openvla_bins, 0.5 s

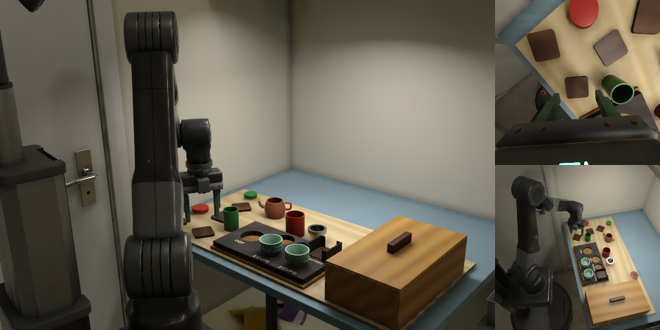R -120 133 1434, 3 95 31, 95 -12 27, 68. Base. Camera 641, -3 -95 -32

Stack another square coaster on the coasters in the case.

127 142 133 128 128 128 158 128 128 128
